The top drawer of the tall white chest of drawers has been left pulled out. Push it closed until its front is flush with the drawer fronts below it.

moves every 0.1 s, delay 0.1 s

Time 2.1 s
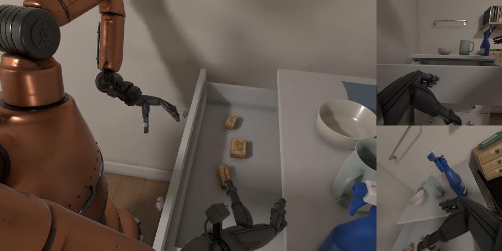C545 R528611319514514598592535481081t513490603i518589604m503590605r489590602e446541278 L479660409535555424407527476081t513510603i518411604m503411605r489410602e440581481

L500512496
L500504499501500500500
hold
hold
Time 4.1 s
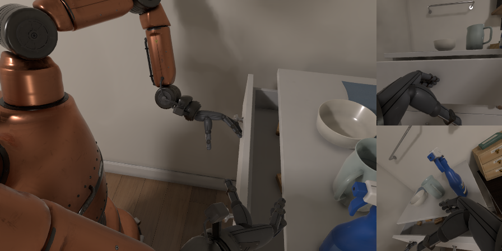C545 R528611319514514598592535481081t513490603i518589604m503590605r489590602e447541278 L533664397537560429407526474081t513510603i517413605m503411605r489410602e468581460

L538497493501499500500i502491496m501495499e512503486
Re500501501 L531497494501499500500e510503488
R500499500 L526497495i502492496
L522498496
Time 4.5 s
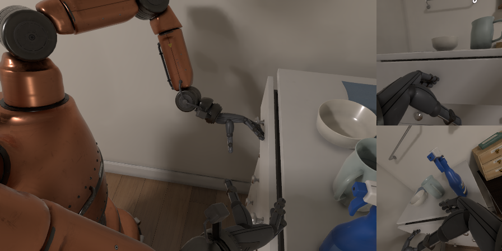C545 R528611319514514598592535481081t513490603i518589604m503590605r489590602e446541278 L545663395537561430407526473081t513510603i517412604m503409605r489410602e473583454

L518498497
L515498497501499500500i503492496m501498499
L512498498
L508499499m500501500
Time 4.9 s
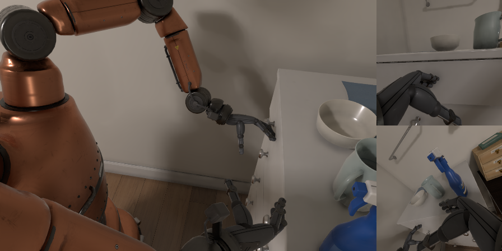C545 R528611319514514598592535481081t513490603i518589604m503590605r489590602e446541278 L550663394538562431407526472081t513510603i519408603m504407604r489410602e475583451

L506500499i499500500m499502501
L507500498i498501500m499503501
L507501498
hold
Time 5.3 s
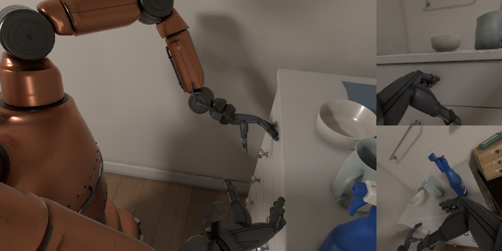C545 R528611319514514598592535481081t513490603i518589604m503590605r489590602e446541278 L552663394539561431408526471081t513510603i518415606m503412606r489410602e475584450

Li499494498
R501500500 Li499492497m500497499
Li499491497m500496500
L502501498i499490496m500496499
L495501499i499490496
L485501502i500490496m500496499e494497509
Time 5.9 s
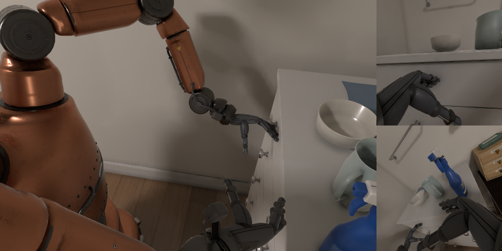C545 R528610319514514598592535481081t513490603i518589604m503590605r489590602e446541278 L552663394539561431408526472081t513511603i517413605m503411605r489410602e476583450

L471499506499502500500i500493497m500499500e489495516
L461497509i501502501m500501501e486492521
R499500500e500500501 L458495510499502500500i501505502e484490521
Re499501499 L459494510e483489519
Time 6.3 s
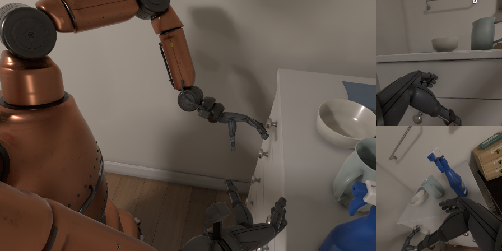C545 R528611319514514598592535481081t513490603i518589604m503590605r489590602e447540278 L538662397538561430407526473081t513511603i517407602m503409605r489410602e470580458

L465493509499501499500i500503501m500501500
L472493508499501499500
L479494506
L485496505500501500500
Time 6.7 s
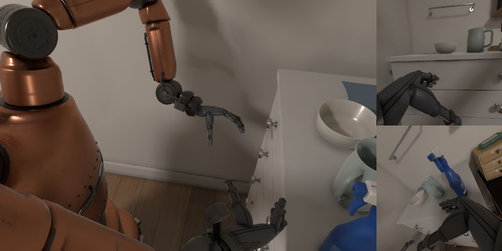C545 R528611319514514598592535481081t513490603i518589604m503590605r489590602e447541278 L523659401537559429407527474081t513511603i518411604m503410605r489410602e464576464

L492498502
hold
hold
hold
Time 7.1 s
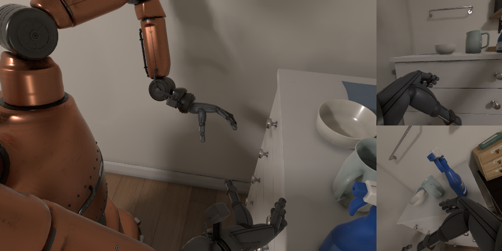C545 R528611319514514598592535481081t513490603i518589604m503590605r489590602e447541278 L521658401537559428407527475081t513511603i518411604m503411605r489410602e464575465

hold
hold
hold
hold
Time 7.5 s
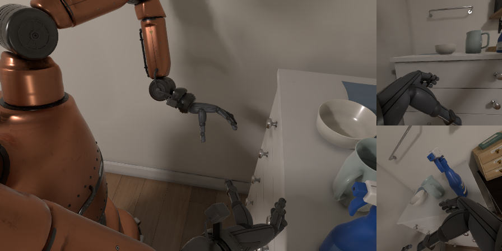C545 R528611319514514598592535481081t513490603i518589604m503590605r489590602e447541278 L521658401537559428407527475081t513511603i518411604m503411605r489410602e464575465

hold
hold
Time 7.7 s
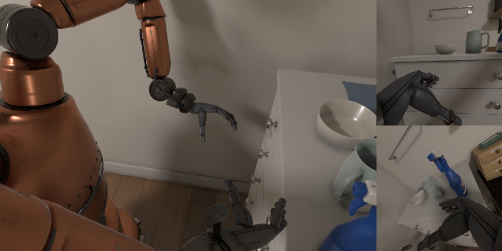C545 R528611319514514598592535481081t513490603i518589604m503590605r489590602e447541278 L521658401537559428407527475081t513511603i518411604m503411605r489410602e464575465

hold
hold
hold
hold
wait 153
done
